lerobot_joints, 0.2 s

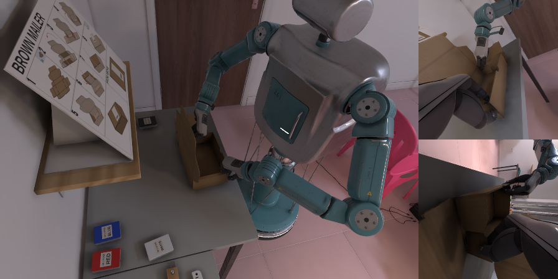R joints 24 45 -43 124 28 -50 -42, 467 -149 52, 69 -13 -72, 11 99 -7, 0, tips 20 38 125, 17 50 124, 7 45 63. L joints 37 42 -52 119 57 -54 -9, 401 69 48, 3 -16 -99, -40 90 -16, 7, tips 13 -34 123, 16 -67 125, 6 -46 63. Torso joints 280. Base. Camera 776 473 822, -38 -56 -73, -87 48 9
{"right_j1.pos": 23.7, "right_j2.pos": 44.9, "right_j3.pos": -42.5, "right_j4.pos": 124.5, "right_j5.pos": 28.0, "right_j6.pos": -49.5, "right_j7.pos": -42.2, "right_grip.pos": 0, "right_thumb_x.pos": 20.4, "right_thumb_y.pos": 38.5, "right_thumb_z.pos": 124.5, "right_index_x.pos": 17.0, "right_index_y.pos": 49.6, "right_index_z.pos": 124.3, "right_middle_x.pos": 6.5, "right_middle_y.pos": 44.8, "right_middle_z.pos": 62.7, "left_j1.pos": 36.5, "left_j2.pos": 41.9, "left_j3.pos": -51.8, "left_j4.pos": 119.2, "left_j5.pos": 57.1, "left_j6.pos": -54.1, "left_j7.pos": -9.5, "left_grip.pos": 7, "left_thumb_x.pos": 13.4, "left_thumb_y.pos": -34.1, "left_thumb_z.pos": 122.7, "left_index_x.pos": 16.1, "left_index_y.pos": -66.6, "left_index_z.pos": 125.1, "left_middle_x.pos": 6.3, "left_middle_y.pos": -46.0, "left_middle_z.pos": 62.6, "t1.pos": 279.5, "forward.pos": 0.0, "left.pos": 0.0, "turn_left.pos": 0.0}

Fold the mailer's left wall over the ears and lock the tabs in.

{"right_j1.pos": 23.6, "right_j2.pos": 44.8, "right_j3.pos": -42.7, "right_j4.pos": 123.9, "right_j5.pos": 28.1, "right_j6.pos": -49.3, "right_j7.pos": -42.3, "right_grip.pos": 0, "right_thumb_x.pos": 25.8, "right_thumb_y.pos": 63.4, "right_thumb_z.pos": 113.5, "right_index_x.pos": 22.9, "right_index_y.pos": 24.0, "right_index_z.pos": 109.4, "right_middle_x.pos": 6.5, "right_middle_y.pos": 44.8, "right_middle_z.pos": 62.6, "left_j1.pos": 32.3, "left_j2.pos": 40.7, "left_j3.pos": -49.7, "left_j4.pos": 122.5, "left_j5.pos": 46.0, "left_j6.pos": -56.4, "left_j7.pos": 4.3, "left_grip.pos": 6, "left_thumb_x.pos": 14.6, "left_thumb_y.pos": -34.2, "left_thumb_z.pos": 122.6, "left_index_x.pos": 16.4, "left_index_y.pos": -64.5, "left_index_z.pos": 124.5, "left_middle_x.pos": 6.3, "left_middle_y.pos": -45.7, "left_middle_z.pos": 62.2, "t1.pos": 279.1, "forward.pos": 0.0, "left.pos": -0.1, "turn_left.pos": 0.0}
